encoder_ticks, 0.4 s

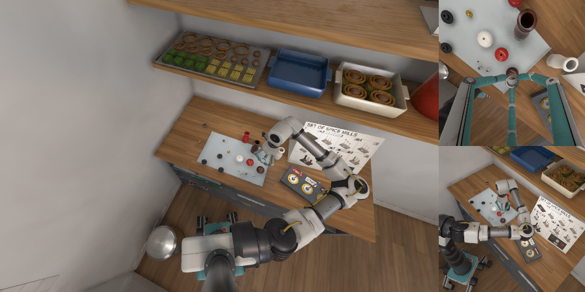R joints 73 71 -60 113 -92 103 -35, 426 -310 143, 1 0 -100, -24 -97 -1, 27, tips 0 -19 199, 18 10 199, -18 11 199. Torso joints 363. Base. Camera 69 -16 1010, 48 -4 -87, -10 -100 0
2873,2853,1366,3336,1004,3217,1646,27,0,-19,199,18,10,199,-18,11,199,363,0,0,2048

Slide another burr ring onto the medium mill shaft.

2857,3056,1403,3359,1079,3206,1511,12,0,-5,195,0,-1,193,-1,1,193,363,0,0,2048
